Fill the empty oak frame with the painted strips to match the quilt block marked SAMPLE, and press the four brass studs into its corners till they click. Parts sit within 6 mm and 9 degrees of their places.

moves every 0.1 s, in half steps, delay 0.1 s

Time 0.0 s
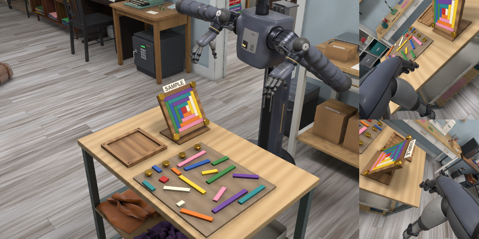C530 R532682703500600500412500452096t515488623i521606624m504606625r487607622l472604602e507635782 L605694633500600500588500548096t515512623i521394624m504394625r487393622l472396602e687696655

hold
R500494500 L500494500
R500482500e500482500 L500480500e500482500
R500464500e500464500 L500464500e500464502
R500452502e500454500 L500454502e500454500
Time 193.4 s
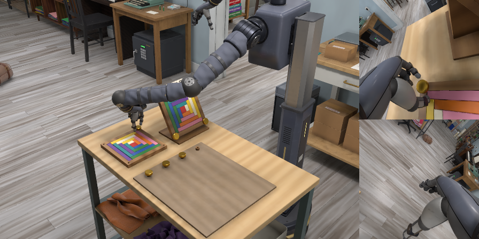C530 R530652744500600500424500565096t515488623i521606624m504606625r487607622l472604602e595605795 L448739641500600500462500408031t515486624i515423626m507457572r490459563l478460557e511677614

L515486534m499500502r500500502
L515498538r500500502
L511508530t500499500l501501501
L506516516
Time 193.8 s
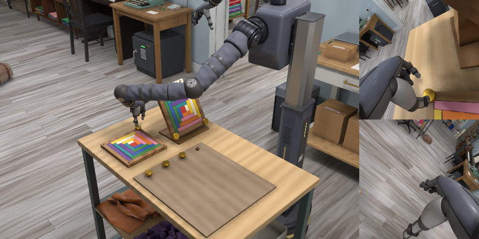C530 R531652744500600500424500565096t515488623i521606624m504606625r487607622l472604602e595605795 L451736647500600500462500408030t515484624i515422626m506457574r490460565l478460558e513678613

L502522504
L500526498
L502532500
L502542500
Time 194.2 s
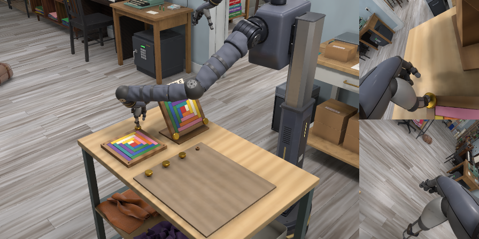C530 R531651744500600500424500566096t515488623i521606624m504606625r487607622l472604602e595605795 L451739649500600499462499408029t516483624i515422626m506457574r490460566l479461559e513680614

L500546498t499500501
L500546498t498499501
hold
hold
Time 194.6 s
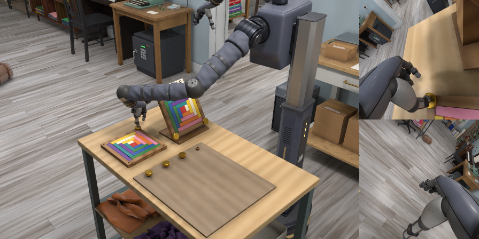C530 R532651744499600500424500565096t515488623i521606624m504606625r487607622l472604602e595605795 L451739650498600497462497408030t517485624i515422626m506457574r490460566l479461559e513680615

L502526496t496498501
L502508496
L500494496t497498501
L500480496
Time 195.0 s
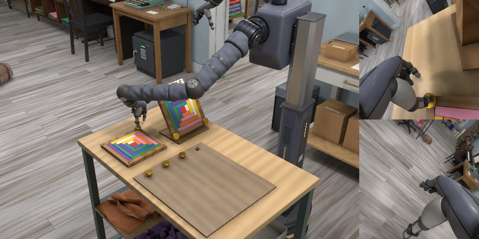C530 R531652744500600500424500565096t515488623i521606624m504606625r487607622l472604602e595605795 L451739649499600497462497408029t515484624i515422626m506457574r490460566l479461559e514680614

L500460482506494500500
L497450460504486500500t501501500
L492462426502478500500
L488484396500472500500t502501500e513468452
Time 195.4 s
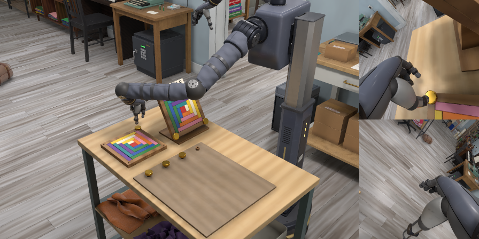C530 R531651744500600500424500565096t515488623i521606624m504606625r487607622l472604602e595605795 L451732645500600500466500406028t513483625i515422626m506457574r490460566l479461559e515677609

L490496380500470500500
L497500378500470500500
L514500384500470500500
L530500389500470500500
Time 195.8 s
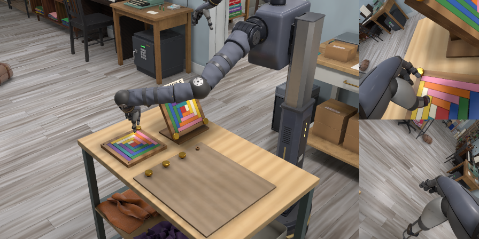C530 R530652744500600500424500565096t515488623i521606624m504606625r487607622l472604602e595605795 L449730620500600500488500401029t515484625i515422626m506457574r490460566l479461559e519671599

L548502403498470500500
L560502415498472500500
L578502424500472498500
L597502436500470498500
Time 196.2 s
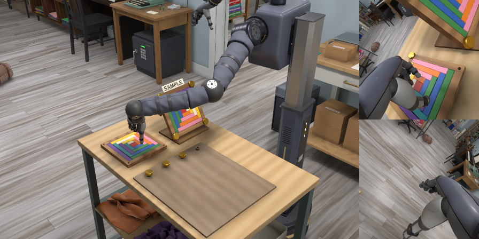C530 R531651744500600500424500565096t515488623i521606624m504606625r487607622l472604602e595605795 L460730597500600501513501401029t515484625i515422626m506457574r490460566l479461559e539672585

L611500450498470500500
L617500464498470500500
L616504476500470500500
L612512482500470500500e630530515
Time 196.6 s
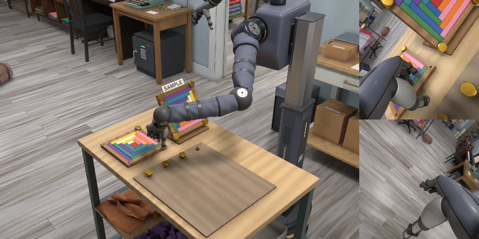C530 R531651744500600500424500565096t515488623i521606624m504606625r487607622l472604602e595605795 L485730586500600500536500407029t515484625i515422626m506457574r490460566l479461559e570677581

L586528490500476498500e595536528
L548544497500484498500e551532527
L518536500
L504518500500498498500
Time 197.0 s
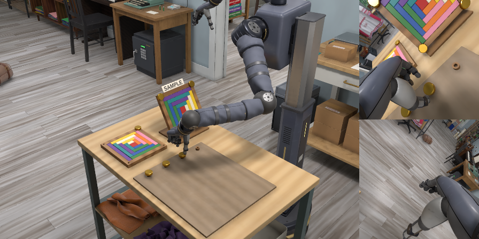C530 R531651744500600500424500565096t515488623i521606624m504606625r487607622l472604602e595605795 L500736584499600500550500413029t515484625i515422626m506457574r490460566l479461559e583683585

hold
hold
hold
hold
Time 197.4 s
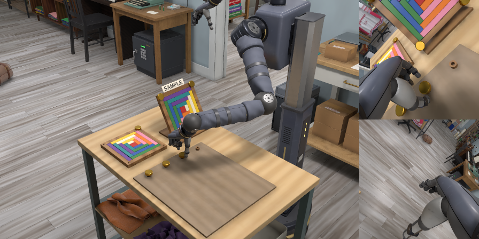C530 R530652744500600500424500565096t515488623i521606624m504606625r487607622l472604602e595605795 L501738584500600500551499414029t515484625i515422626m506457574r490460566l479461559e584684586

L502510498t500493500i500506500
L502520498
L500518500t500494499i500506499
L500512500t500498499i500502499
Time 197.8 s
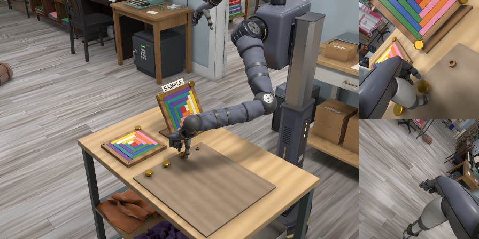C530 R531652744500600500424500565096t515488623i521606624m504606625r487607622l472604602e595605795 L501740584500600500550499414021t515478625i515427626m506457574r490460566l479461559e583685586

Lt500495499i500506499m500499499r500500499
Lt500498500i500502500m500499500r500499500
Lt500501500r500499500
Lt500496499i500503499
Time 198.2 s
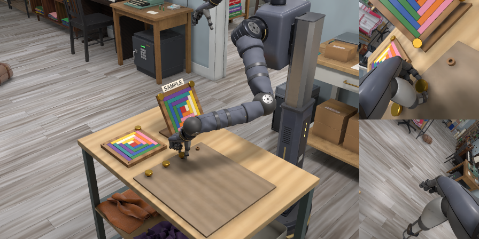C530 R531652744500600500424500566096t515488623i521606624m504606625r487607622l472604602e595605795 L501742584500600500550499414017t515475624i515430625m506456574r490460566l479461559e583685586

Lt501490498i501510498m500500497r500500497l500500498
L500498500t501486497i501513497
L500488502m500500497r500500497l501500497
L500472502t501487497m500500497r500500497
L494458502500496500500i502512497m500500497l501499498
